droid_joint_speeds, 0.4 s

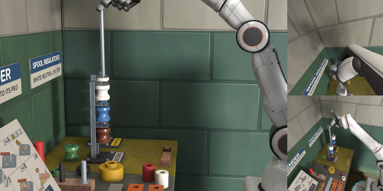R joints 6 15 43 -56 86 67, 728 -169 597, 73 5 -68, 7 -100 0, 9, tips 21 46 176, 22 88 177, 10 64 88, -15 61 79, -31 59 72. Torso joints 438. Base. Camera 311 1323 570, 17 -97 -20, -99 -17 0

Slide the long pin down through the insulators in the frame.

[-0.02, -0.05, 0.14, 0.00, -0.09, 0.11, 1.00, 0.000, 0.000, 0.000, 0.000, 0.000, 0.000, 0.000, 0.000, 0.000, 0.000, 0.000, 0.000, 0.000, 0.000, 0.000, 0.000, 0.000, 0.000, 0.000]
